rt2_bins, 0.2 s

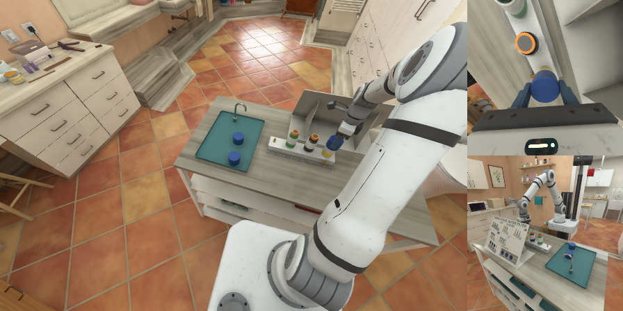R 572 -126 985, -1 0 -100, 94 -34 -1, 55. Camera -7 169 1551, 56 15 -81, 26 -96 0

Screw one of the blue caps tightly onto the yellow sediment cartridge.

0 128 128 128 127 130 37 138
